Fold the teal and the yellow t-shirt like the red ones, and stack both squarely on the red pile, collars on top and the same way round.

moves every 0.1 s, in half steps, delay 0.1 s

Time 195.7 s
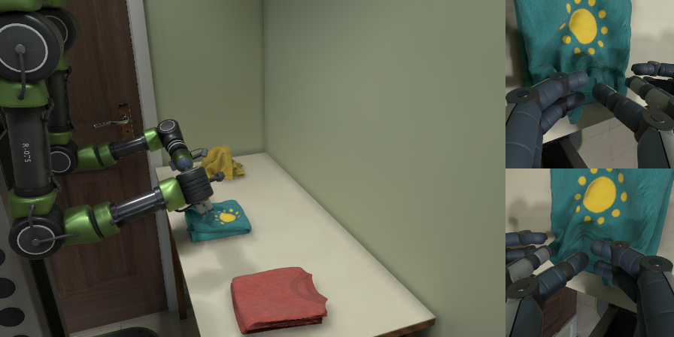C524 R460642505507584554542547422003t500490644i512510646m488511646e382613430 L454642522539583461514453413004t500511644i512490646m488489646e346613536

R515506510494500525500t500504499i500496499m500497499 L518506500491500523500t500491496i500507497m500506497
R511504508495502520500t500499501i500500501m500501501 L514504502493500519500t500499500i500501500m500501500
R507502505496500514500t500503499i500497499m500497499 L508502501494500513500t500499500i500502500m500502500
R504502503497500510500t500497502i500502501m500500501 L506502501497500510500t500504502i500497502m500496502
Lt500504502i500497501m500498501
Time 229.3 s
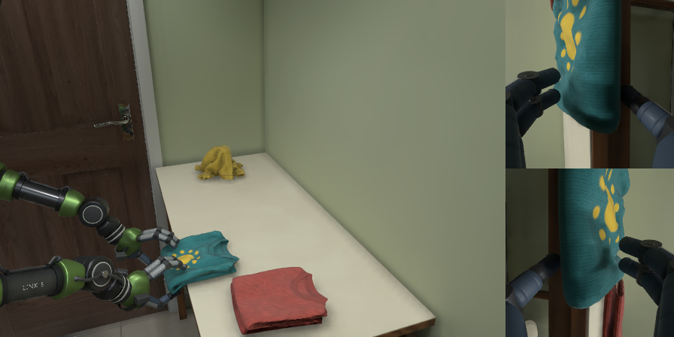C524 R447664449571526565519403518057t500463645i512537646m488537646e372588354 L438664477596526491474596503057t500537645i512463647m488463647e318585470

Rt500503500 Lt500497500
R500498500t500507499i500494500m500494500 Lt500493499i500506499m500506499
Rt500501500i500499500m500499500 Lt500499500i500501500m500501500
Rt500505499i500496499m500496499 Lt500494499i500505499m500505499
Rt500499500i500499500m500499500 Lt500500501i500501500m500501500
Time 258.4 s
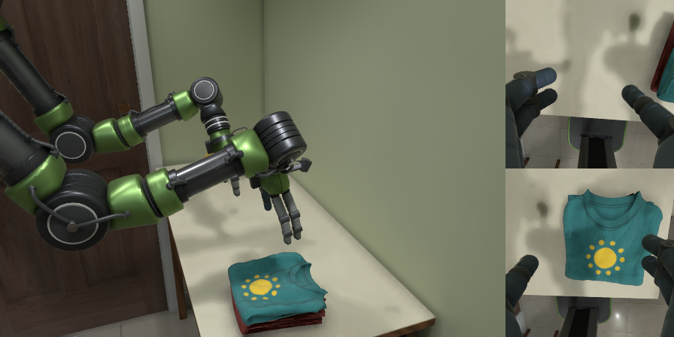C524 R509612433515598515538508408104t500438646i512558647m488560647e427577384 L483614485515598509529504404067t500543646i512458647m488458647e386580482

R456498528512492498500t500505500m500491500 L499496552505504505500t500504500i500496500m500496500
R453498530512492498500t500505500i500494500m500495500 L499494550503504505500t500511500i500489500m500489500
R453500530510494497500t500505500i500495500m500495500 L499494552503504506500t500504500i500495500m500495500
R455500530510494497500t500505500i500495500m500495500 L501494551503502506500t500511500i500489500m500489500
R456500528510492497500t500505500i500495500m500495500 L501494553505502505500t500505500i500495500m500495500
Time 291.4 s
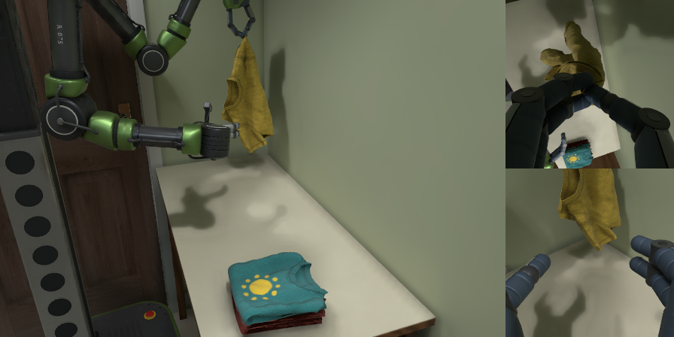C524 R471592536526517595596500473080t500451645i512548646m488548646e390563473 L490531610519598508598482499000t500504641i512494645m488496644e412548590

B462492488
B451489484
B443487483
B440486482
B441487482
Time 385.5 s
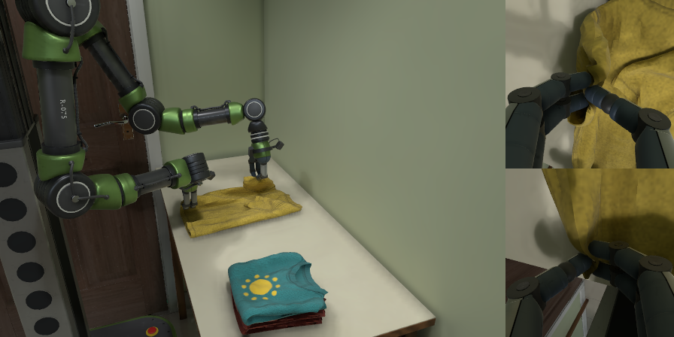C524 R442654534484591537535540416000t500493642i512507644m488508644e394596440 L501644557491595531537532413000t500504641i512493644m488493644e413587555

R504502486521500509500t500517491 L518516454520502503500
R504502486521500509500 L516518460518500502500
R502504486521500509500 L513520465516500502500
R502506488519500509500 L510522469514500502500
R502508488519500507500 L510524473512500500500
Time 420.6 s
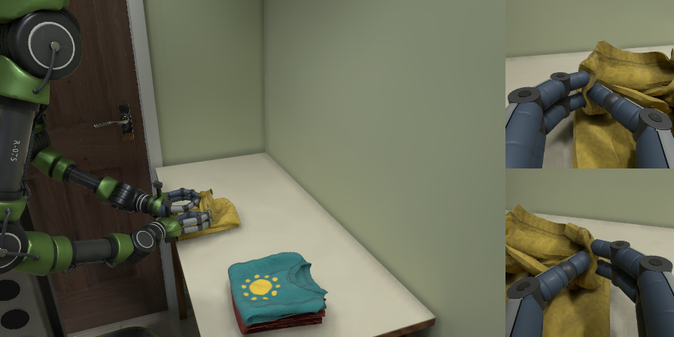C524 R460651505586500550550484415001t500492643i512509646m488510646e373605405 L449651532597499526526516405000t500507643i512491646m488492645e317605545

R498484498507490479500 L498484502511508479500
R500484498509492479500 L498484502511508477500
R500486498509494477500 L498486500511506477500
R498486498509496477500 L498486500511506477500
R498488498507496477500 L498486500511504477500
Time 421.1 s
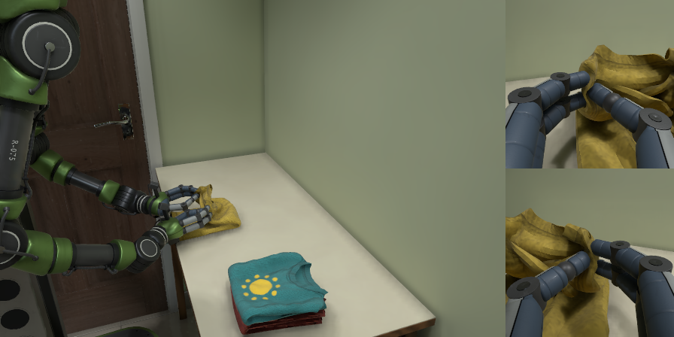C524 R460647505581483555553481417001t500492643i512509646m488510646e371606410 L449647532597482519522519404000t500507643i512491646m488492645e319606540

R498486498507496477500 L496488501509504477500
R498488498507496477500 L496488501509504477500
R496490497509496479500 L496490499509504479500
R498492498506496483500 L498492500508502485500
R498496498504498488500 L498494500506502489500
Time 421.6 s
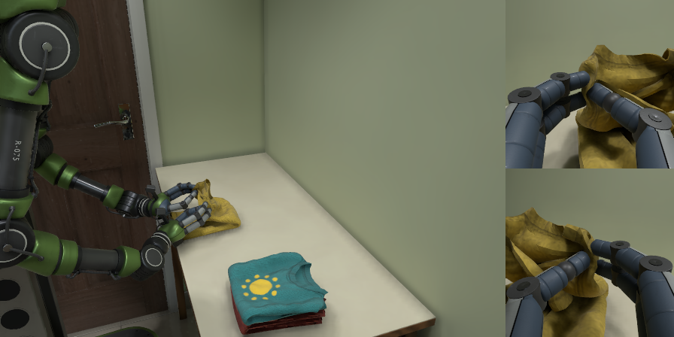C524 R459644505575466556551477417001t500492643i512509646m488510646e373608415 L448644532593465514523523405000t500507643i512491646m488492645e324608537

hold
hold
hold
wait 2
R498500500t500506498m500494498 L496502499
R496500497502498498500t500504498i500495498m500495498 L494504497t500499500i500503499m500502499
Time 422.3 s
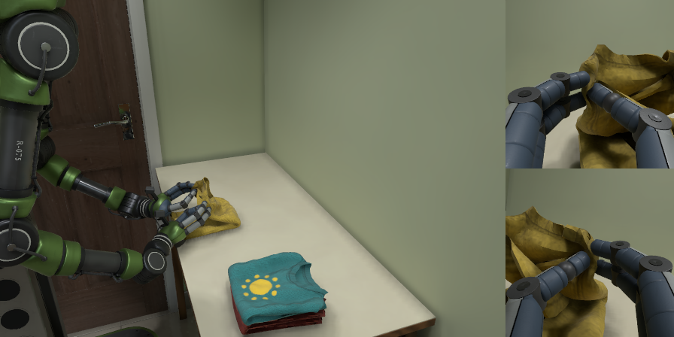C524 R459643504573461556551476417001t500492643i512509646m488510646e373608417 L448643532591460512523524406000t500507643i512491646m488492645e325608537

R492502497t500502500i500497499m500497499 L492504497t500504502i500498501m500497501
R491504495t500496501i500503500m500502500 L490504497t500509502i500493501m500493501
R491504495t500491502i500507501m500506501 L488504498t500511502i500492501m500491501
R489504492 L486506496t500507501i500495500m500494500
R489504492t500491501i500508501m500507500 L484506496500500502500t500506500i500495500m500494500
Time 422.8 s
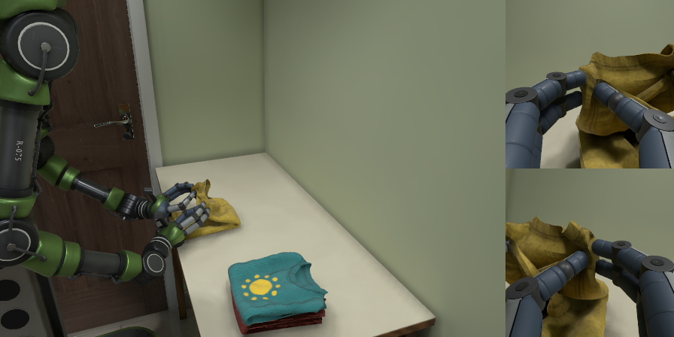C524 R458644504572460557551476418007t500488645i512512646m488512646e373608417 L446644531591460512523524406011t500515645i512486647m488487646e325608537

R487506492t500495500i500504500m500504500 L484506496t500504500i500495500
R485508490500500502500t500495500i500505500m500505500 L482506498499502504500t500504500m500496500
R484508488497498504500i500504500m500504500 L480506497499502504500t500504500i500495500m500496500
R480508487497498506500t500497500m500504500 L478506497497502506500i500497500
R480506485497498506500t500496500i500504500m500504500 L476506495497502508500t500503500i500496500m500496500
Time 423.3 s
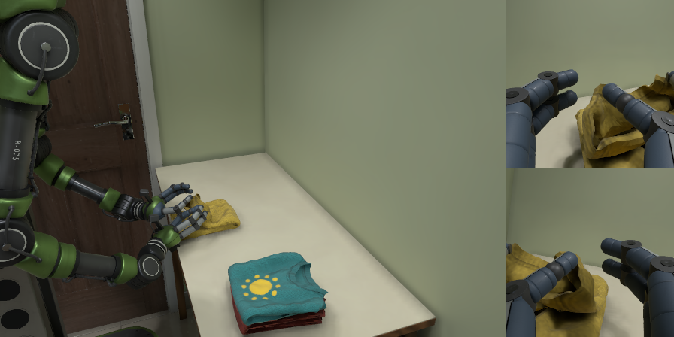C524 R455645502572461557552476418025t500478645i512520647m488520647e372607415 L443646531592462512522524405025t500522645i512480647m488480646e322607537

R478506485497498506500t500497500 L475506494497502508500
R478504483495498507500i500503500m500502500 L472506496499502508500t500502500
R480502483494498511500t500499500 L474504496496502512500
R480500483492496515500t500499500m500502500 L474502498496504516500t500501500i500499500m500498500
R482498483492494517500t500499500m500501500 L476498499494506517500t500501500i500499500
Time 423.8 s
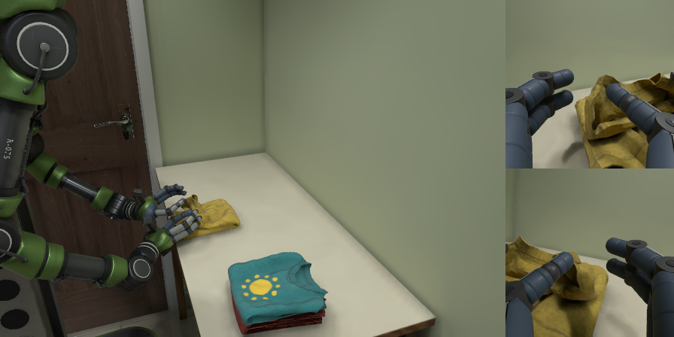C524 R450647499574467559555477419032t500475645i512524647m488524647e366605413 L437647530594468511519524405032t500525645i512476647m488476646e316605537

R482498483491494519500t500499500i500501500m500501500 L474498498493506519500t500501500i500498500
R482498483491494519500t500499500m500501500 L474498498493506519500t500501500i500499500
R482498483491494519500t500499500i500501500 L476498499493506519500t500501500i500499500m500499500
R482498483492494517500t500499500i500501500m500501500 L476498501493506519500t500501500i500499500
R484500482492494517500t500498500i500502500m500501500 L476498501493506519500t500501500m500499500
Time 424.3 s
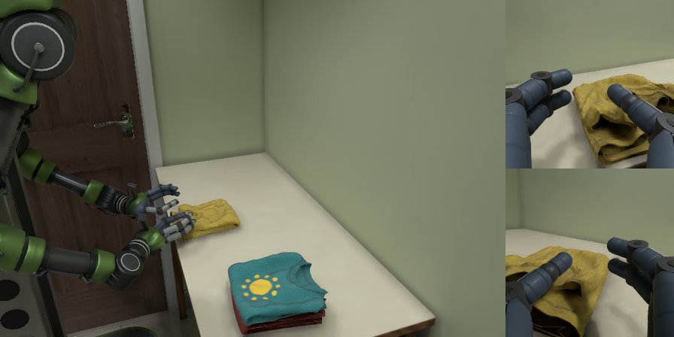C524 R446647495574481564561480423035t500473645i512525647m488526647e356600413 L432647529598482508512521403035t500527645i512474647m488474646e309600531

R484500482492494517500t500499500i500501500m500501500 L476498501493506519500t500501500i500499500
R486498484491496519500 L478498501493504519500
R489498488 L486500500
R495500495497498508500 L492500499497502506500
hold
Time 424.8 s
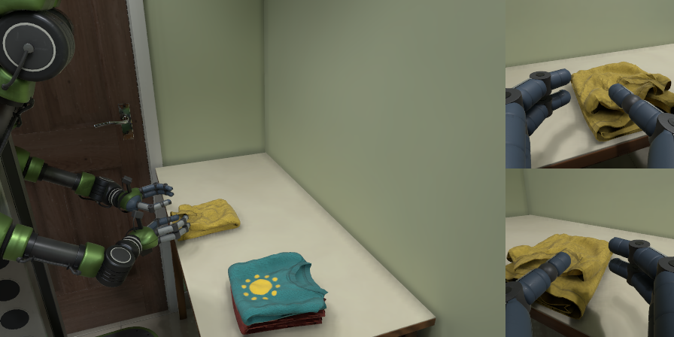C524 R443647491574495567566483427038t500472646i512527647m488527647e346596422 L427647529600496505506517402037t500528645i512473647m488473646e305596519

hold
L502500500
hold
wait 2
R502500500 L502502502
hold
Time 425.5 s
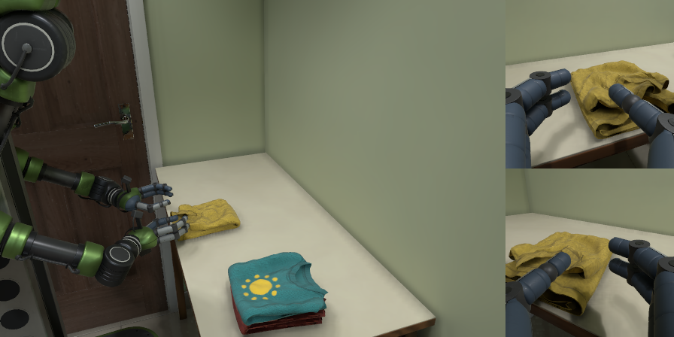C524 R443647491573496568567484427038t500472646i512527647m488527647e346596423 L427647529600496505505517402038t500528645i512473647m488473646e305596518

hold
L502500500
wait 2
R502496500 L502496500
R502486500e500486502 L500484500e498484502
R500468500e500468502 L500468500e498466502
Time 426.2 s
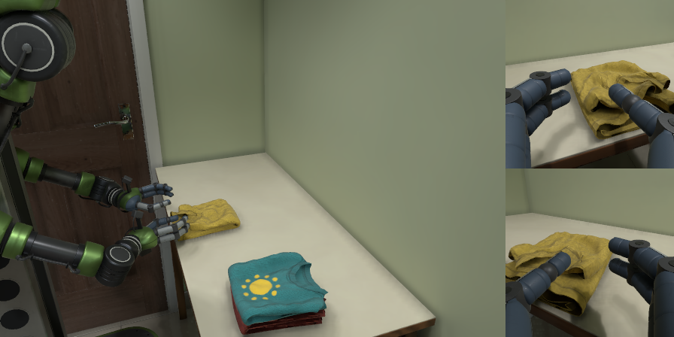C524 R443647491573496568567484427038t500472646i512527647m488527647e346596423 L427647529600496505505517402038t500528645i512473647m488473646e306596517

R500450500e498452502 L500450500e498450500
R500438500e494444501 L502438500e496444499
R502438500e496444499 L502438500e496444497
R502444500e498446500 L500444500e498446500
R500448500e500448500 L500448500e500448500
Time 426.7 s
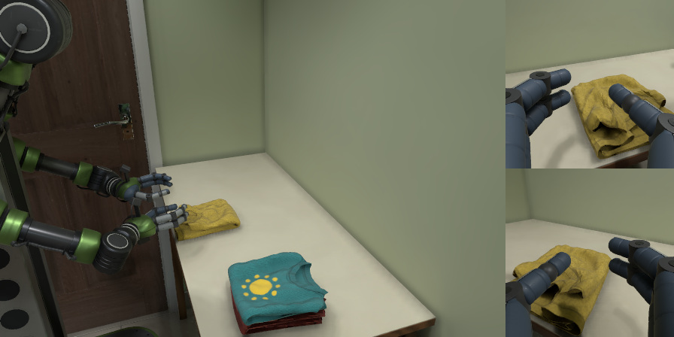C524 R443636491573496568567484427038t500472646i512527647m488527647e345587423 L427636529600496505505517402038t500528645i512473647m488473646e305586517

R500450500e500448500 L500450500e500448500
R500448500e500448500 L500448500e500448500
R502452500e502450500 L500452500e500448500
R502460500e506452503 L500460500e504452503
R502476500e506468503 L502476500e506466503
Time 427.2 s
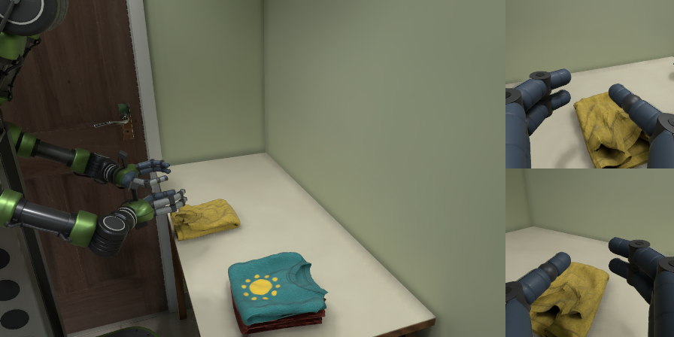C524 R443625491573496568567484427038t500472646i512527647m488527647e345575423 L427625529600496505505517402038t500528645i512473647m488473646e305575517

hold
hold
hold
hold
hold
B497496499
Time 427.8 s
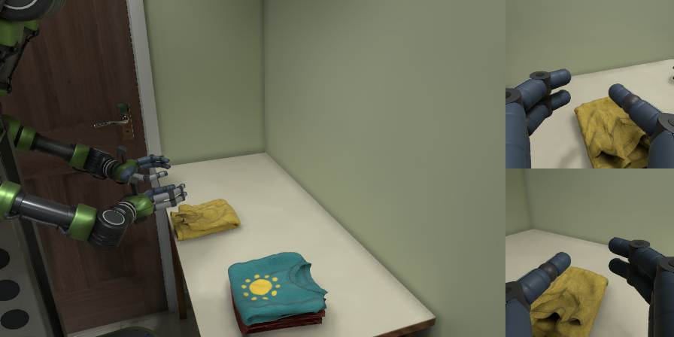C524 R443622491573496568567484427038t500472646i512527647m488527647e346571424 L427622529600496505505517402038t500528645i512473647m488473646e306571518

B491487498
B484477497
B478467495
B472458494
B467452493
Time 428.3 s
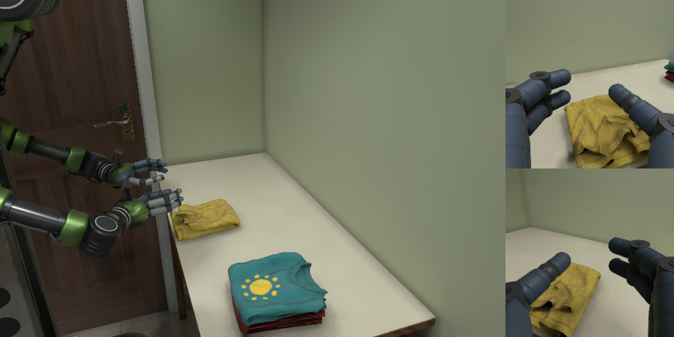C524 R441622481574497567566484427038t500472646i512527647m488527647e343571414 L425623520600497504504516401038t500528645i512473647m488473646e304571509

B464448492
B463447491
B464447492
B466450492
B469455493
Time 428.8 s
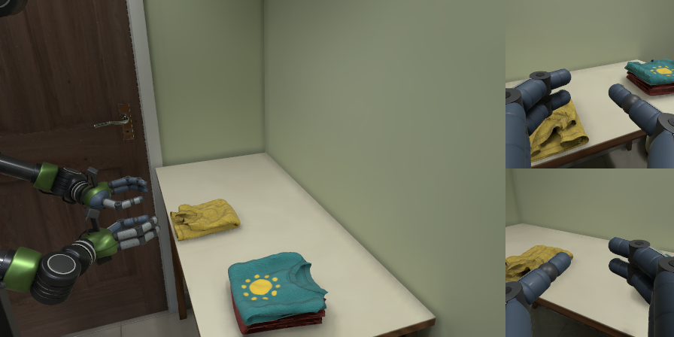C524 R433622445576496565564484425038t500472646i512527647m488527647e334571381 L419622484600496501501517401038t500528645i512473647m488473646e298571477

B474462494
B480471496
B487481497
B494491498
hold
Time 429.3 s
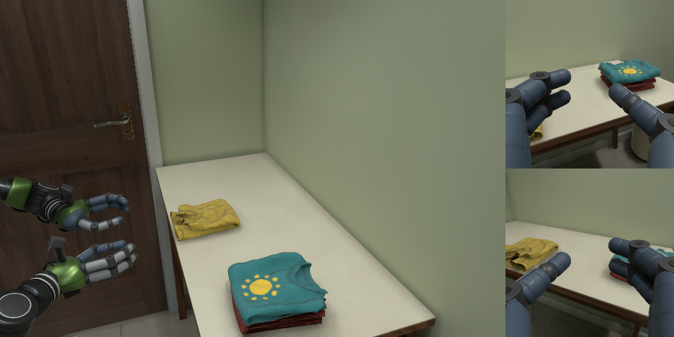C524 R428622421577496564562484423038t500472646i512527647m488527647e328571360 L414622460600496499499517402038t500528645i512473647m488473646e293571456

hold
hold
hold
hold
hold
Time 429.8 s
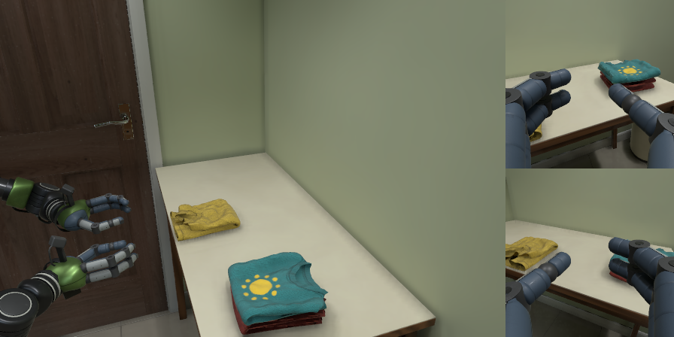C524 R428622422577496563562484423038t500472646i512527647m488527647e327571360 L415622461600496499499517401038t500528645i512473647m488473646e293571456

hold
hold
hold
L504500503500500502500
R500500502498500500500 L506498501t500501500i500499500m500499500
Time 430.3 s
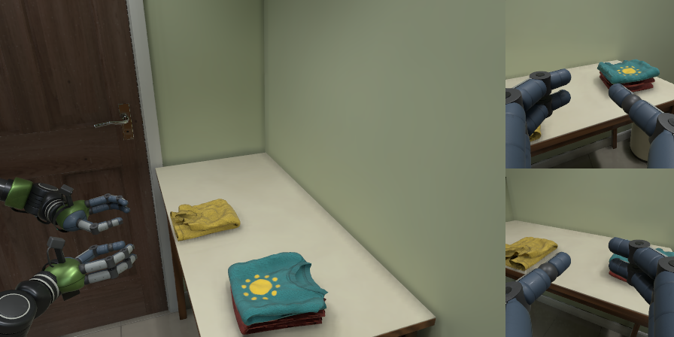C524 R428622421577496563562484423038t500472646i512527647m488527647e327571359 L414622460600496499499517401038t500528645i512473647m488473646e293571456

R500500502496500497500 L512494502497500506500
R500500502493498495500t500499500i500501500m500501500 L518492502495500509500t500502500i500498500m500498500
R501500504491498495500 L525490506494498513500
R501500506487498494500 L533490509492498517500t500503500i500497500m500497500
R501500510485498492500 L539488511491498521500
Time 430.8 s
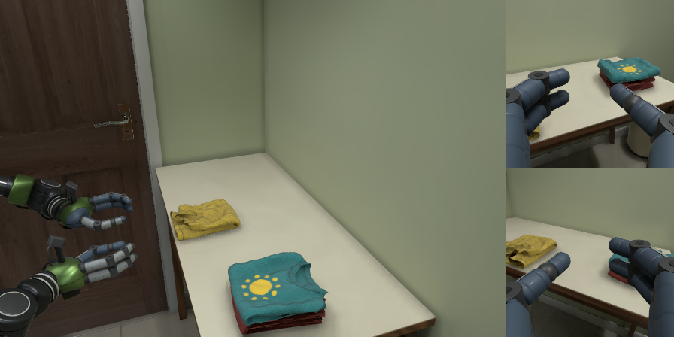C524 R428622422577497564562480424039t500472646i512527647m488527647e327571358 L417621461600502499499515401041t500529645i512472647m488472646e293571457

R501502510481496489500t500499500i500501500m500501500 L544488514489498525500t500504500i500496500m500496500
R503502508479496489500 L549490513488498529500
R503502508477496489500m500501500 L552490515486498530500t500504500i500496500m500496500
R503502508477496489500 L552490517485498532500
R503502508478496487500t500499500i500501500m500501500 L550492519485496532500t500504500i500496500m500496500
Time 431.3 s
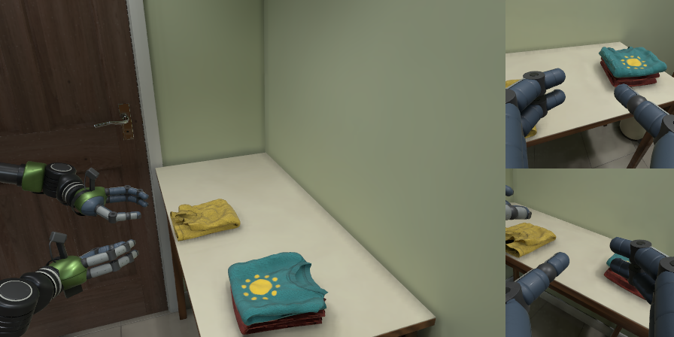C524 R428622424575500566562465430041t500471646i512528647m488528647e328570353 L427619463598520499498506400050t500534645i512467647m488468646e296574460

R503504506476496487500 L548494519487496535500
R503504506476496487500t500498500i500502500m500502500 L546496520487494537500t500504500i500496500m500496500
R505504505474496486500t500499500 L543498526487492539500
R506504503474496486500t500498500i500502500m500502500 L540502534488490541500t500504500i500496500m500496500
R506506503472496486500t500499500 L536506545488488543500m500496500
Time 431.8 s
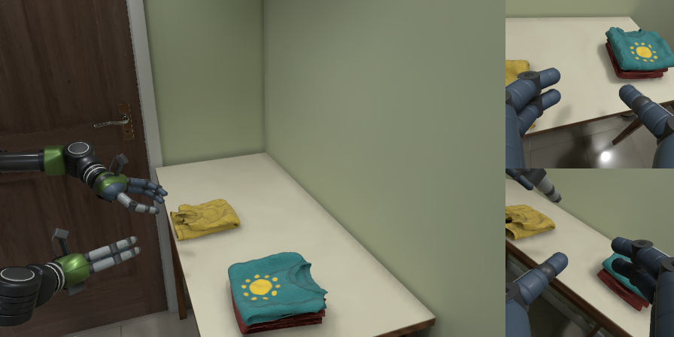C524 R429623425573505568560447440044t500469646i512530647m488530647e329570348 L437619468590544499501495400059t500539645i512463647m488463646e305579462

R506508503472496486500t500498500 L533510553488488543500t500503500i500496500m500496500
R505508505472494486500t500499500i500501500m500501500 L530512561488488543500t500503500i500496500m500496500
R506510503474494486500t500499500i500502500m500502500 L528516562490488543500t500504500i500496500m500496500
R508510503474494484500t500499500 L527516566490488543500t500504500i500496500m500496500
R508510503474496484500t500498500i500502500m500502500 L525518566490488543500t500504500i500496500m500496500
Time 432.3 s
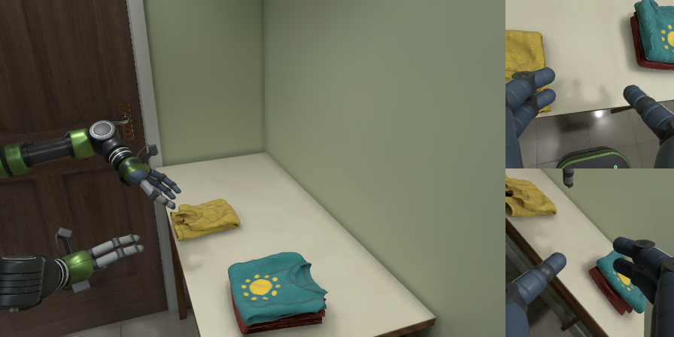C524 R430625426571511569555430455047t500467646i512531647m488531647e331570342 L444621479571570501512489401069t500544645i512457647m488457646e322585464

R505510505472496484500 L524520564490490543500t500503500i500496500
R505510505472496486500t500498500i500502500m500502500 L522522562490490541500t500504500i500496500m500496500
R506510503472496484500 L520524561493490539500
R508512503472496484500t500498500i500502500m500502500 L517526565497492536500t500504500i500497500m500496500
R507514505470496484500 L515530567499494534500
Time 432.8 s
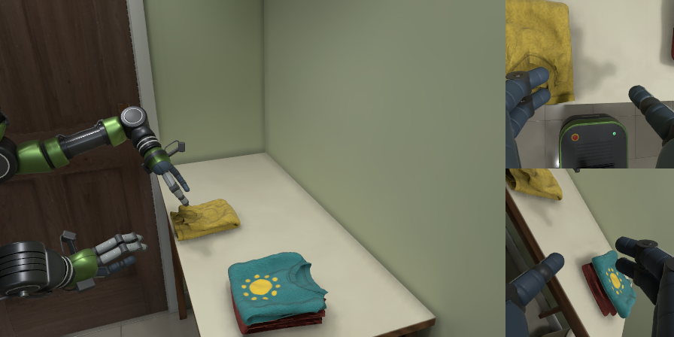C524 R431628427570517569547416473051t500465645i512534647m488534647e337571336 L448627493546589499524487404080t500549645i512452647m488452646e342589472

R507516505470494484500t500498500i500502500m500502500 L513536568500494532500t500503500i500496500m500497500
R507516505470494484500 L513540566500492532500i500497500
R506516503470496484500t500498500i500502500m500502500 L512540562499492534500t500503500i500496500m500497500
R505514505470496484500 L508540556499494534500
R506514503470496484500m500502500 L508538547500494532500t500502500m500497500
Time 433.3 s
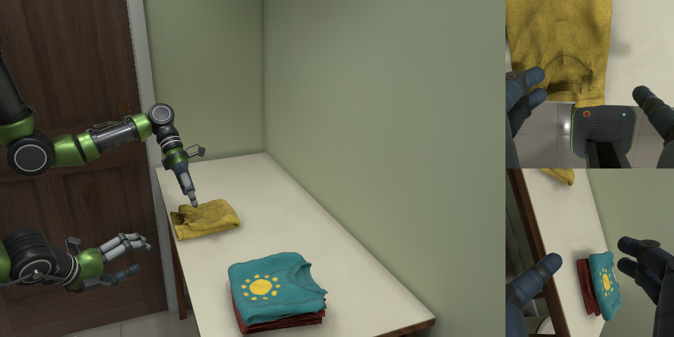C524 R433632428570524567537407495056t500463645i512536647m488536647e345572331 L451635508523597500531493405088t500553645i512448647m488448647e358588481

R504512503474496486500t500499500i500501500 L505536535498496526500
R502512502479496489500m500501500 L503532525500496518500t500501500i500499500
R500510502483498492500 L500528518500498512500t500501500
R500508502487498492500t500499500i500501500 L498524512501498508500
R500506502489498492500 L499520508
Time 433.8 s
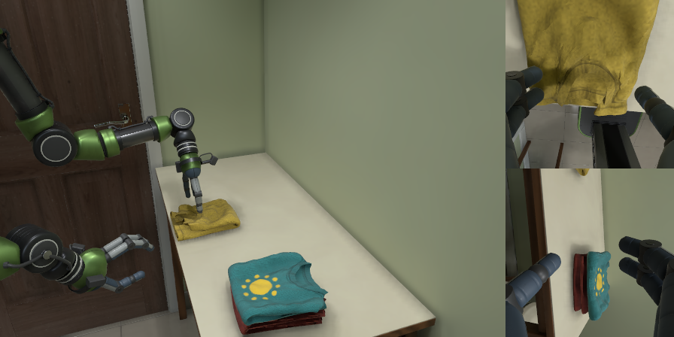C524 R434635429571529565527405513058t500462645i512537647m488537647e352574328 L452643515504600500535498406092t500555646i512446647m488446647e369585488

R500506500493500495500 L499516506501500504500t500501500
R498504500494500497500 L499512504
R498504500494500497500 L500510502500500502500
L498506500
L498504500
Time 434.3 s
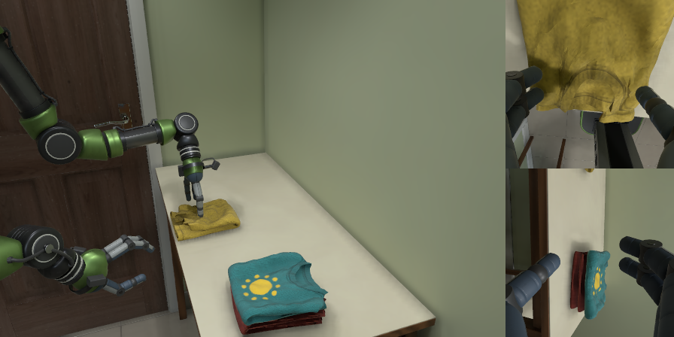C524 R434636429571531563524405519059t500461645i512537647m488537647e356575327 L452647517501600500536500407093t500556646i512446647m488446647e371584489

hold
hold
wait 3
L496498499
R496498499
L496498497
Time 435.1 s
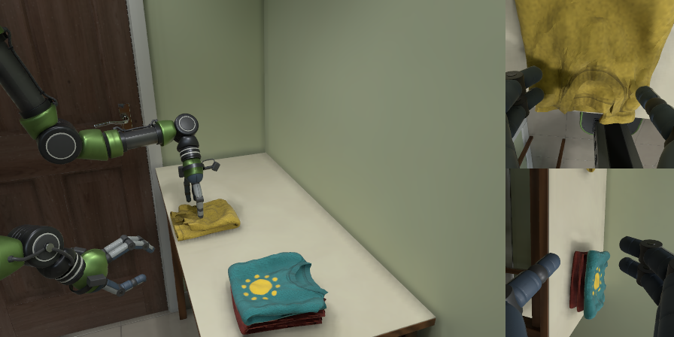C524 R434636429571531563523405520059t500461645i512537647m488537647e356575327 L452648517501600500536500407093t500556646i512446647m488446647e371584489

hold
L498498498
L498498500
hold
L498500500i500499500m500499500
L498506500
L498512500500500502500t500501500i500498500m500498500
L498520500
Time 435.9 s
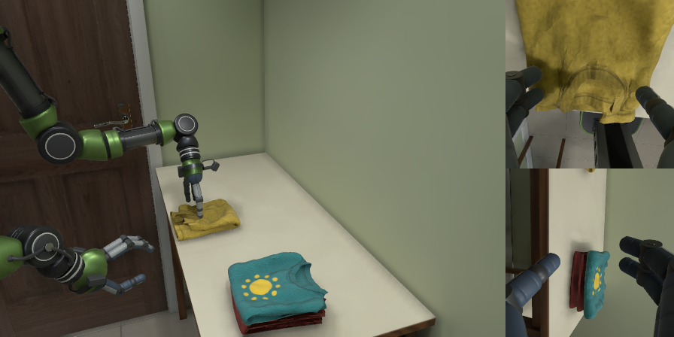C524 R434636429571531563523405520059t500461645i512537647m488537647e356575327 L451648517501600500536500407094t500556646i512445647m488445647e371584489

L498524500t500502500
L498526498502500500500
L498526498i500499500m500499500
L498526498
L498524500t500501500i500498500m500499500
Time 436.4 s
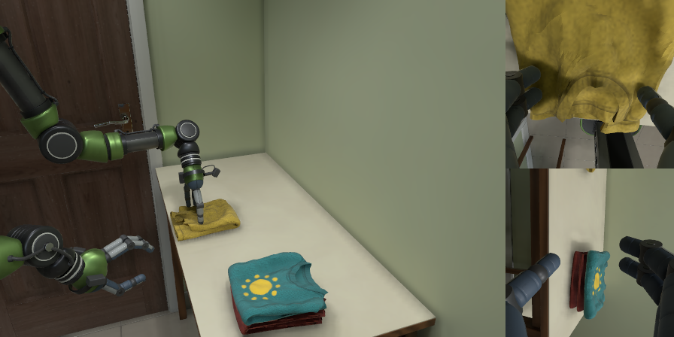C524 R434636429571531563523405520059t500461645i512537647m488537647e356575327 L451653517499600500536500407097t500558646i512444647m488444647e372584490

L498520500m500499500
L498514500
L498506500
hold
hold
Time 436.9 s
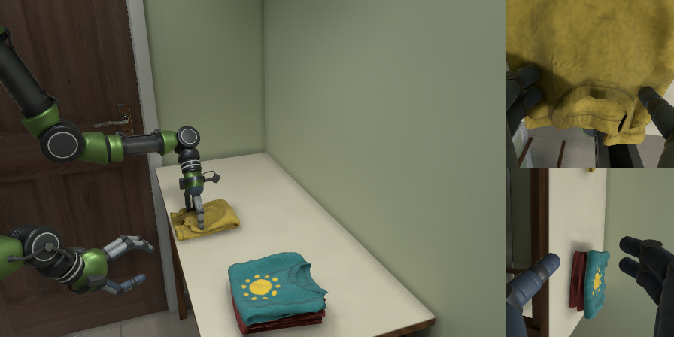C524 R434636429571531563523405520059t500461645i512537647m488537647e356575327 L451657517499600500536501407099t500559646i512442647m488443647e372584490

hold
L498500500
L498502500
hold
L500502500
L500502500
L498504500
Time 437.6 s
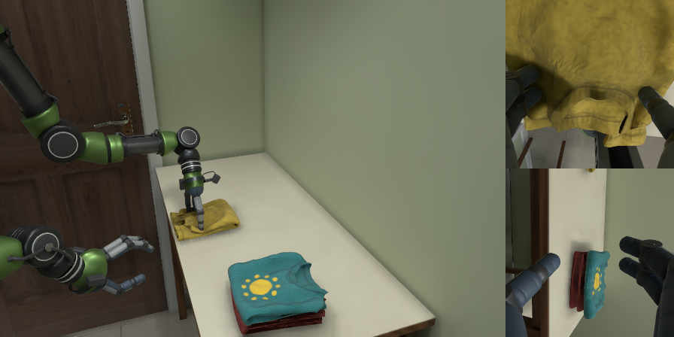C524 R434636429571531563523405520059t500461645i512537647m488537647e356575327 L451658517500600500536501407099t500559646i512442647m488443647e373584490

hold
L498504500
Li500500499
hold
R498500500
Lm500499500
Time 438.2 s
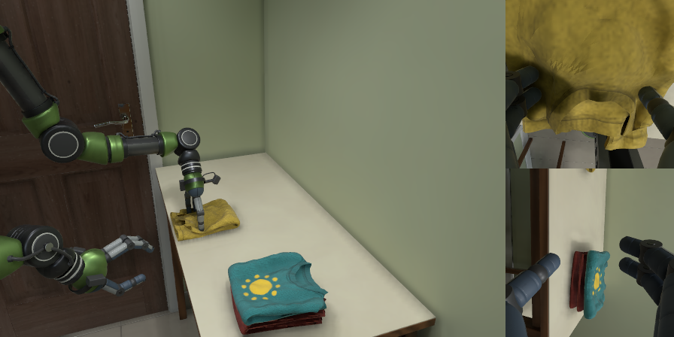C524 R434636429571531563523405520059t500461645i512537647m488537647e356575327 L451659517500600500536501407099t500559646i512443646m488443647e373584490

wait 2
L498500500500502500500
L500500500500504500500
L504500501500510500500
L508502499500516500500i500500501
L512502500500524500500
L514500500500530500500
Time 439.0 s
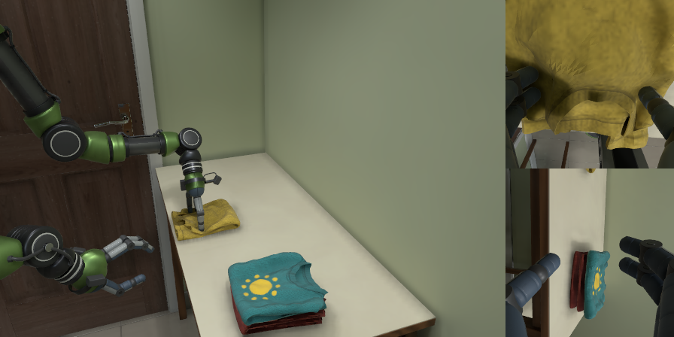C524 R434636429571531563523405520059t500461645i512537647m488537647e356575327 L452659517500600500531500405100t500559646i512442646m488442647e375583491

L516500500500536500500
L516500498498538500500t500499500
L516502498498538500500i500501500
L515500496500538500500
L511500495500538500500
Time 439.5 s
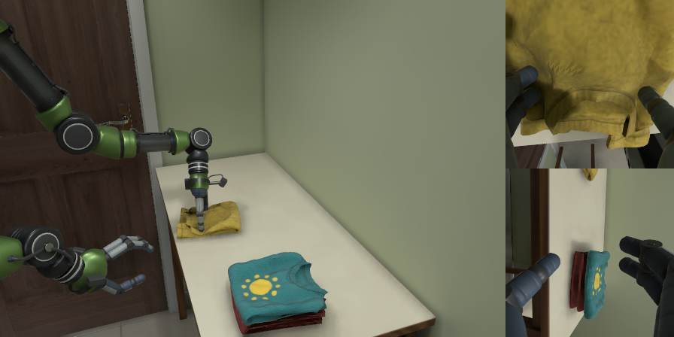C524 R434636429571531563523405520059t500461645i512537647m488537647e356575327 L456659517500600500506500400099t500558646i512442647m488442647e382579494

L511500495500538500500
L511502493500538500500
L511502493500538500500t500501500
L511500493500538500500
L509500491500538500500
